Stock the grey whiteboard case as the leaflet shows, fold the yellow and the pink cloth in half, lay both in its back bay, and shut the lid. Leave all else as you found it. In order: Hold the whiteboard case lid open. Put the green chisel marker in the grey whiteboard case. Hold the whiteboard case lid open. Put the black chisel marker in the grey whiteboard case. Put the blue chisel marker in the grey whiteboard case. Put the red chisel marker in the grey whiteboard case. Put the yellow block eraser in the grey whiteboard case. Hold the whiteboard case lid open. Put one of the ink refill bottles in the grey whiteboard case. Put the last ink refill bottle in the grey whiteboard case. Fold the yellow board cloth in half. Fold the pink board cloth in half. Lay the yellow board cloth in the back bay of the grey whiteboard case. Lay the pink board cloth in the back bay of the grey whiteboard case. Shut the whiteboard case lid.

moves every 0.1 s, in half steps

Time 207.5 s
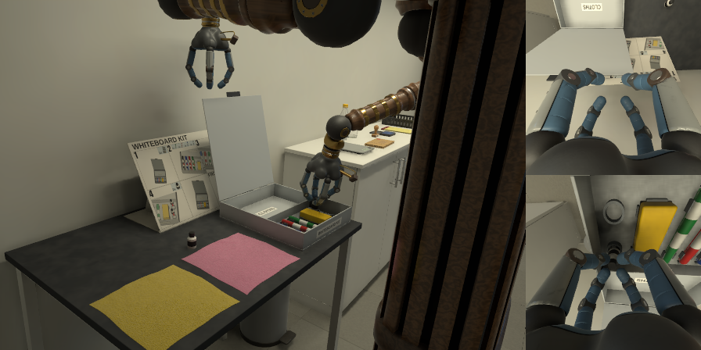C517 R557625580486596523401488490025t500478678i522500678m500522678r477500678e658513586 L457528589500600501509501400049t500534679i535500679m500465679r465500679e453472485

Rt500501501i499500501m500499501r501500501
Rt500507501i493500501m500496501r504500501
Rt500505500i495500500r505500500
Rt500506500i494500500m500494500r506500500
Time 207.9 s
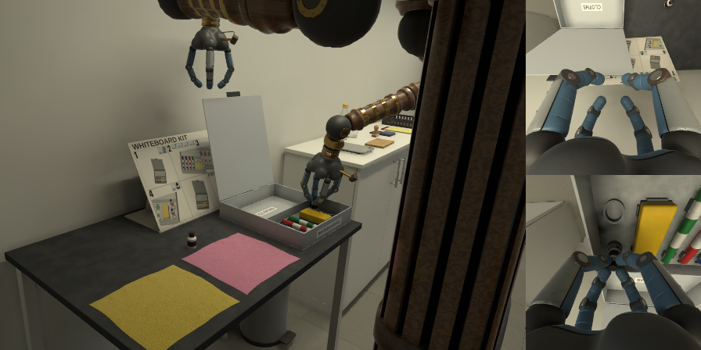C517 R557625580486596523401488490018t500483679i518500679m500520680r481500679e658513586 L457528589500600501509501400049t500534679i535500679m500465679r465500679e453472485

Rt500504499i495500499m500494499r506500499
Rt500503499i496500498m500496498r504500498
Rt500505497i492500495m500492495r508500495
Rt500508495i488500493m500488493r511500493
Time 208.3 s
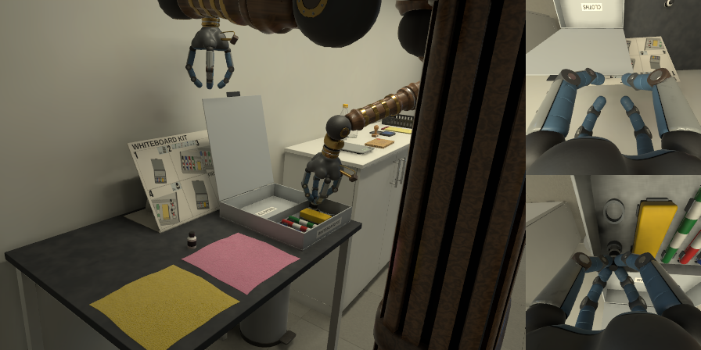C517 R557625580486596523401488490013t500485679i516500679m500517679r484500678e658513586 L457528589500600501509501400049t500534679i535500679m500465679r465500679e453472485

hold
Rm500490494
Rr509500495
hold
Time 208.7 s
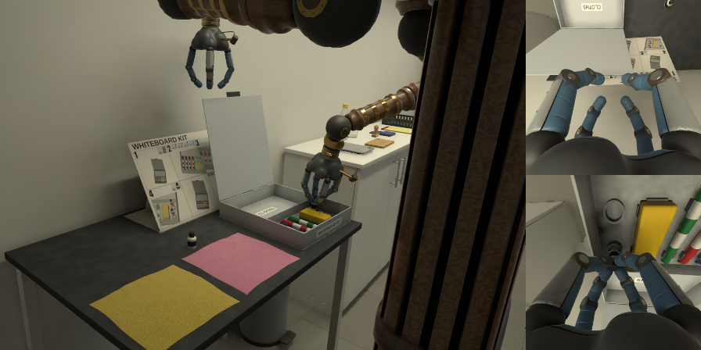C517 R557625580486596523401488490012t500485678i516500679m500516678r484500678e658513586 L457528589500600501509501400049t500534679i535500679m500465679r465500679e453472485

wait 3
R501500498
R500500500
hold
R499498497
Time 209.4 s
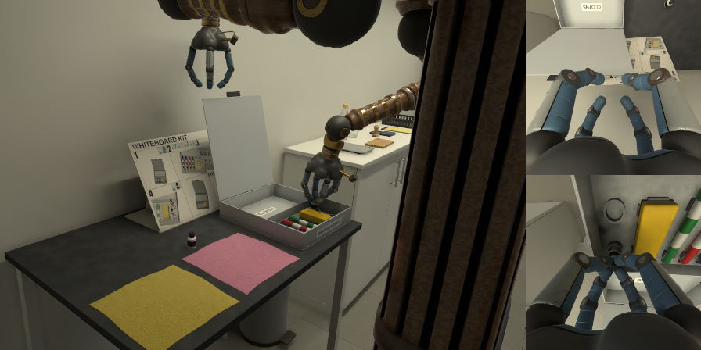C517 R557625580486596523401488490012t500485678i516500679m500516678r484500678e658513586 L457528589500600501509501400049t500534679i535500679m500465679r465500679e453472485

hold
hold
R502494497502500504500
R505490496507500509500
R507492492511500513500
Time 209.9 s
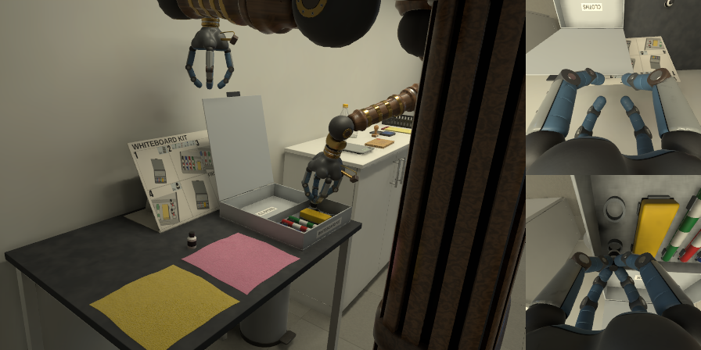C517 R557624580482595526402485489012t500485678i516500679m500516678r484500678e661513584 L457529589500600501509501400049t500534679i535500679m500465679r465500679e453472485

R509494493514500515500
R506494494512500514500i488500493m499490495r508499496
R504496493508500510500
R502498497506500506500
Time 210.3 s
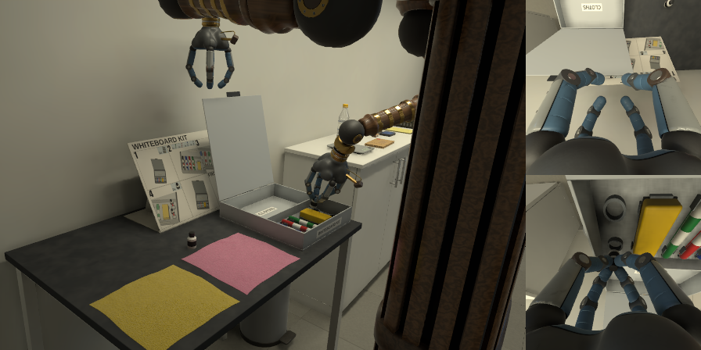C517 R558623579474591533403477488012t500485678i516500678m500517678r484500678e669517577 L458528589500600501509501400049t500534679i535500679m500465679r465500679e453472485

hold
hold
hold
R500500496
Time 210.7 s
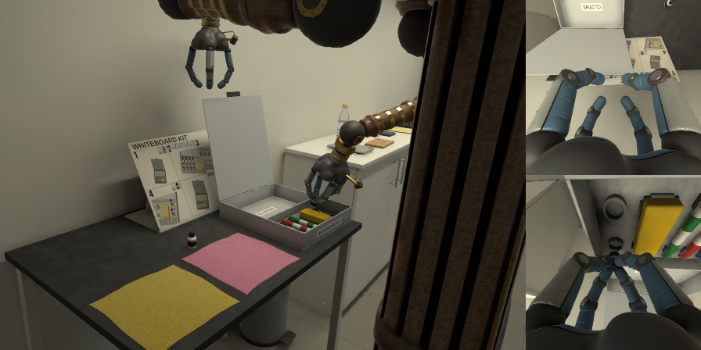C517 R558623580473590533404476488012t500485678i516500678m500517678r484500678e670518576 L457529589500600501509501400049t500534679i535500679m500465679r465500679e453472485

R501504494
R503506495
R502508497499500497500
R502506497
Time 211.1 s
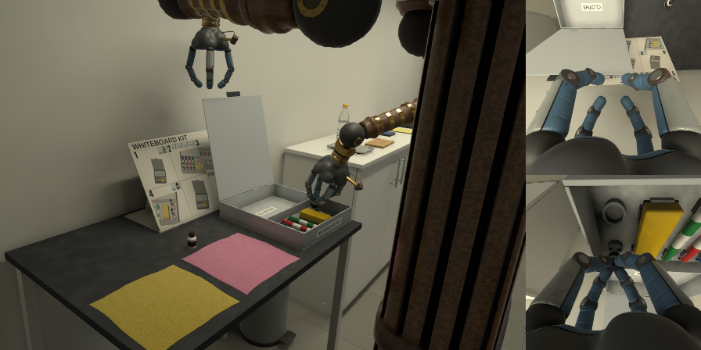C517 R558625579474591533403477488012t500485678i516500678m500517678r484500678e669519576 L458528589500600501509501400049t500534679i535500679m500465679r465500679e453472485

R502502497498500496500
R498502499492500490500
R493504503488500486500
R490508506486500485500
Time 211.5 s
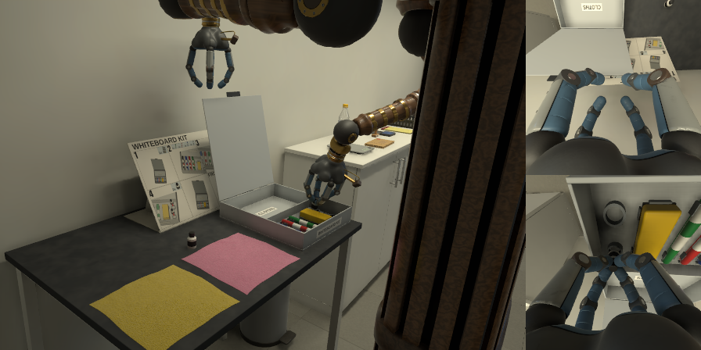C517 R558625579481594527402484489012t500485678i515500678m499516678r484500678e664516581 L458528589500600501509501400049t500534679i535500679m500465679r465500679e453472485

R490512506488500486500t500505497i491500495m500493497r506500497
R492512502492500490500t500502499i497500499m500498499r503500499
R495508497t500499500i501500501m501501500r501500500
R498506496t500499500i503500501m501502500r500500499
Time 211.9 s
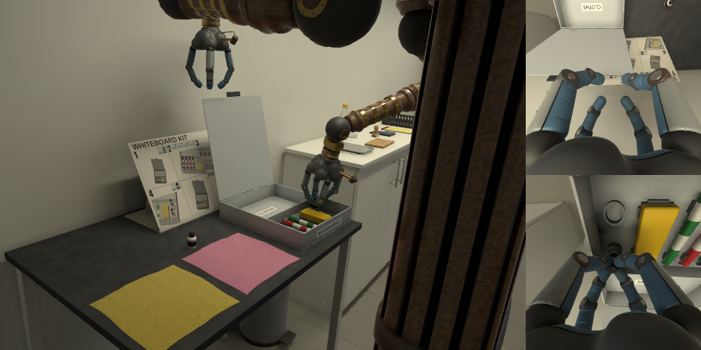C517 R557626580487597522401489490014t500484678i515500677m499517678r482499679e658514586 L458529589500600501509501400049t500534679i535500679m500465679r465500679e454472485

Rt500498500i504500501m501502500r499500499
Rt500498500i505500501m500503500r498501499
Rt500494500i508500501m500506500r495501500
Rt500493501i508500501m500507501r494501500
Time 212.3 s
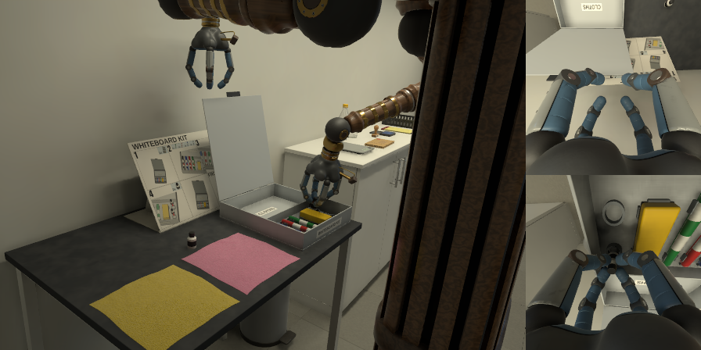C517 R556627580487597522401489490022t500479678i521500678m499521678r478500678e657514586 L457529589500600501509501400049t500534679i535500679m500465679r465500679e453472485

Rt500493501m501505501r494500501
Rt500497501i502500501m501502501
Rt500500501r500500501
R502498497t500501500i499500500r502500500
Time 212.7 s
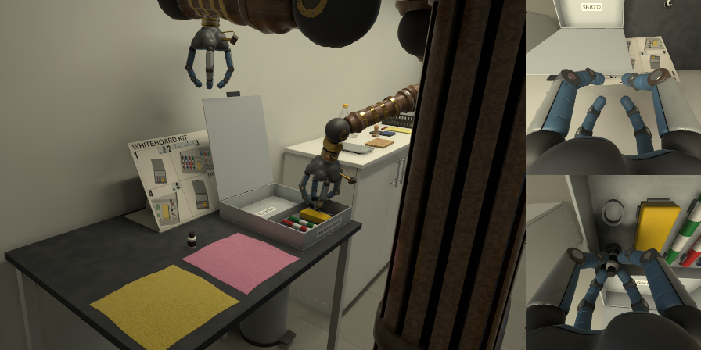C517 R556627580487597522401489490030t500475679i524500679m500524679r474500679e657515586 L457528589500600501509501400049t500534679i535500679m500465679r465500679e453472485

Rm500499500
hold
hold
R500496500495500497500t500497500i503500500m500503500r498500500
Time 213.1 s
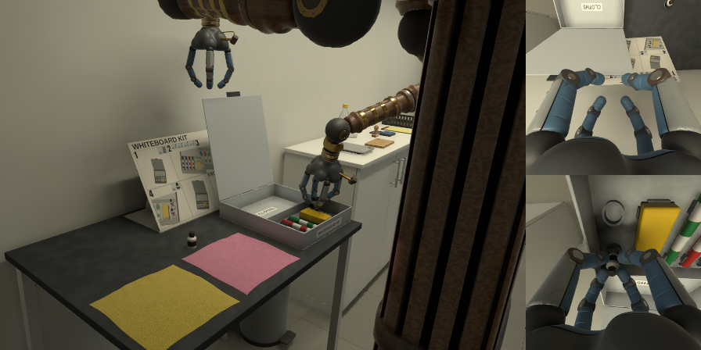C517 R557627580487597522401489490029t500476679i524500679m500524679r476500679e658515586 L457528589500600501509501400049t500534679i535500679m500465679r465500679e453472485

R499494502490500494500
R496492502486500492500t500498500
R495490504483500490500
R495490504481500489500
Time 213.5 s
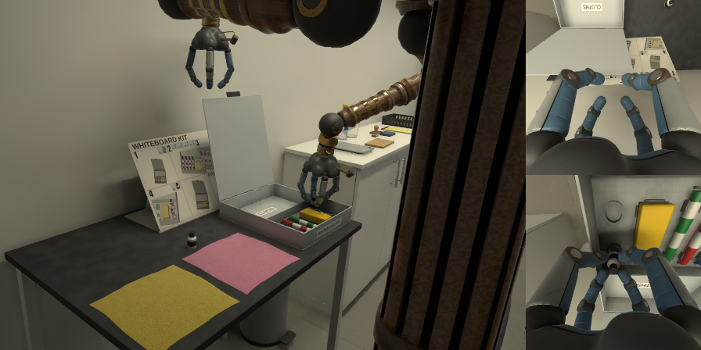C517 R556626581493599511401494491034t500473679i527500679m500527679r474500679e653509591 L457529589500600501509501400049t500534679i535500679m500465679r465500679e453472485

R493492503481500489500e461468530
R495492504485500491500
R497492501488500493500
hold
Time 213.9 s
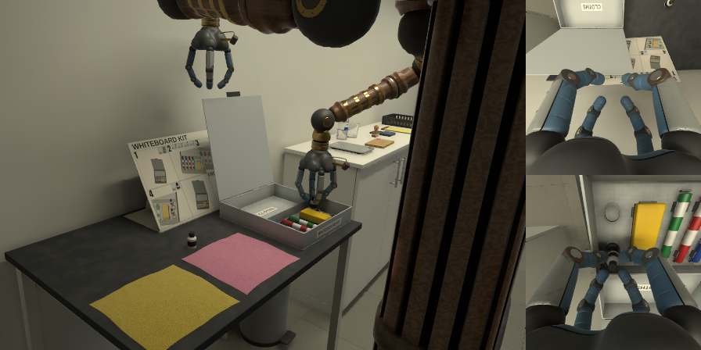C517 R555624581500600500400500491034t500473679i527500679m500527679r474500679e646504595 L457529589500600501509501400049t500534679i535500679m500465679r465500679e453472485

hold
R501498498
Rt500506500i494500500m500494500r506500500
Rt500512500i488500500m500489500r511500500
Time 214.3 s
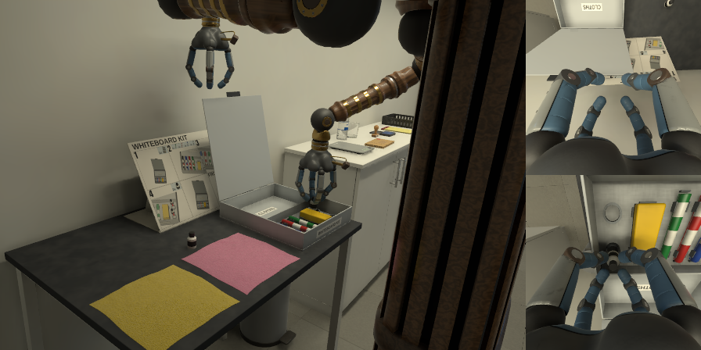C517 R555624581500600500400500491029t500476679i525500679m500525679r476500679e646504595 L458528589500600501509501400049t500534679i535500679m500465679r465500679e453472485

Rt500512500i488500500m500488500r512500500
Rt500504498i494500497m500494497r506500497
Rt500502499i497500499m500497499r503500499
Rt500503498i496500498m500496498r504500498
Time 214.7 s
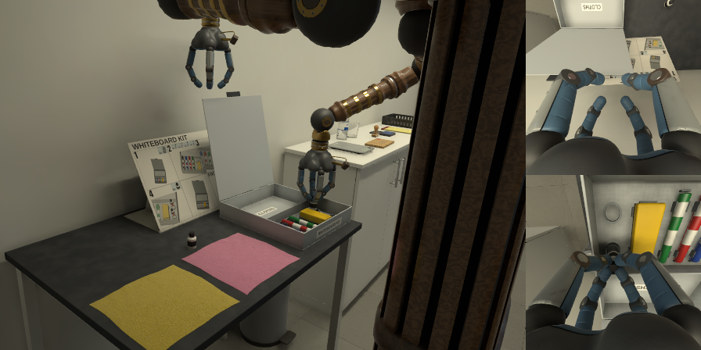C517 R555624581500600500400500491015t500484678i517500679m500518679r483500679e646504595 L457528589500600501509501400049t500534679i535500679m500465679r465500679e453472485

Rt500507498i491500497m500492497r508500497
Rt500509496i487500494m500487494r513500494
Ri487500493m499487493r513500493
hold
hold
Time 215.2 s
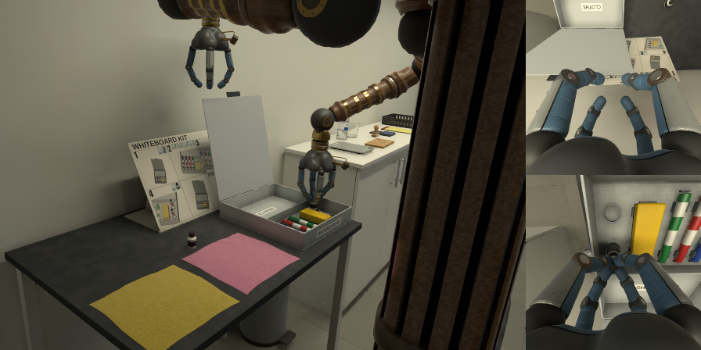C517 R555624581500600500400500491012t500485679i515500679m500516679r484500679e646504595 L457528589500600501509501400049t500534679i535500679m500465679r465500679e453472485

Rt500508496
hold
hold
R499498497
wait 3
R505494496502500504500
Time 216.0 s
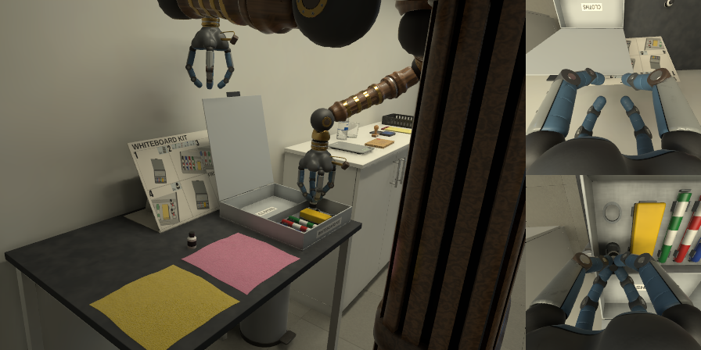C517 R555624581499600500400499491012t500485679i515500679m500516679r484500679e646504595 L457529589500600501509501400049t500534679i535500679m500465679r465500679e453472485

R508488491507500509500
R513488487512500512500
R514492485514500515500
R513496487512500514500
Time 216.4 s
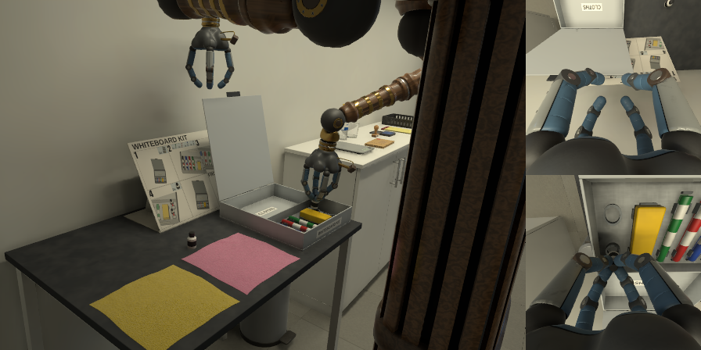C517 R557623579490599508401491491012t500485679i515500679m500516679r484500679e655505591 L458528589500600501509501400049t500534679i535500679m500465679r465500679e453472485

R509498489507500511500
R504498493
R500498496502500501500
R499498497
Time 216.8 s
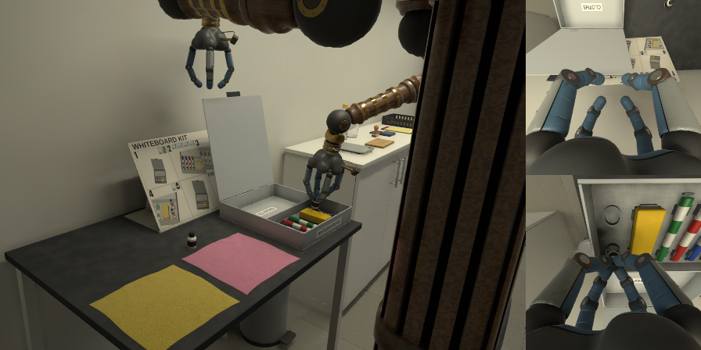C517 R558623579486598511401487491012t500485679i515500679m500516679r484500679e659507587 L457529589500600501509501400049t500534679i535500679m500465679r465500679e453472485

hold
hold
R504502498
R505508499
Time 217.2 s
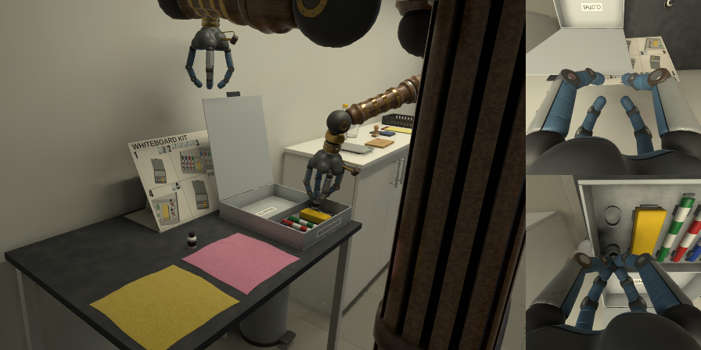C517 R559623579487598511401488491012t500485679i515500679m500516679r484500679e660507587 L457528589500600501509501400049t500534679i535500679m500465679r465500679e453472485

R503510499
R501508498
R502504497498498499500
R502502497495500497500
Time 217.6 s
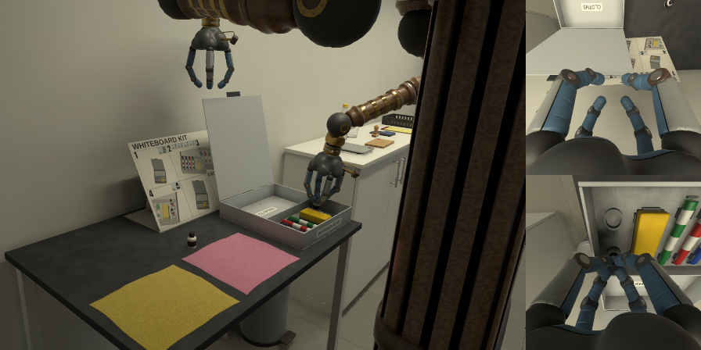C517 R559625579487599510401488490012t500485679i515500679m500516679r484500679e660508587 L457528589500600501509501400049t500534679i535500679m500465679r465500679e453472485

R498502499492500490500
R493506503489500484500
R490508506487500483500
R490508506489500487500t500507496i491501495m500491495r509499495
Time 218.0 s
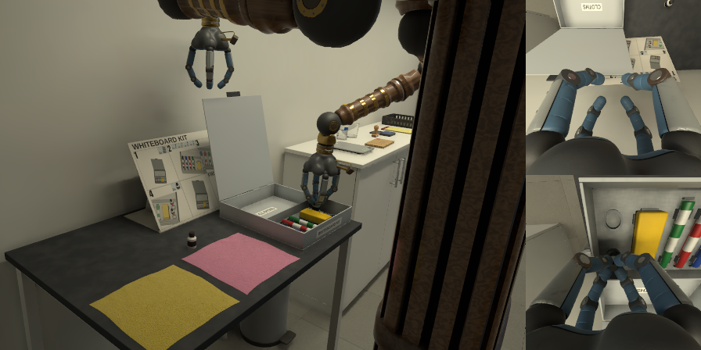C517 R558627580497600501400498491012t500485679i515500679m500516679r484500679e651506593 L457529589500600501509501400049t500534679i535500679m500465679r465500679e453472485

R495502501493500491500t500502499i497500499m500497499r503500499
Rt500499500i501500500m500501500r499500500
Rt500498500i501500500m500501500r499500500
Ri502500499m500502499r498500499
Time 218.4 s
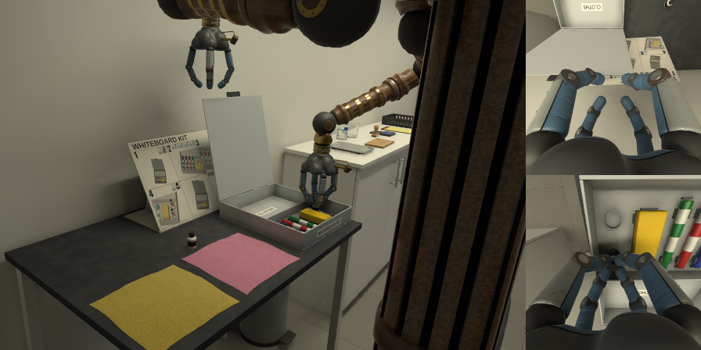C517 R557627580500600499400500491016t500483679i517500679m500518679r482500679e647505595 L458528589500600501509501400049t500534679i535500679m500465679r465500679e453472485

Rt500498499i502500499m500502499r498500499
R499498497t500494500i506500500m500506500r494500500
Rt500494500i506500500r492500500
Rr492500500
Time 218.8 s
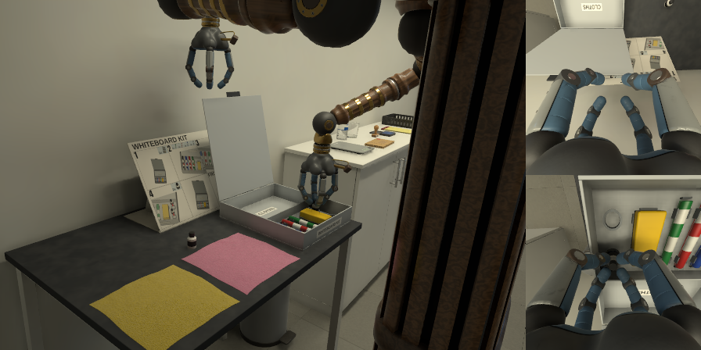C517 R557627580500600499400500491026t500478679i522500679m500523679r479500678e647505595 L457529589500600501509501400049t500534679i535500679m500465679r465500679e453472485

Rt500498500m500501500r493500501
Rr494500502
Rr495499502
Rr495499502
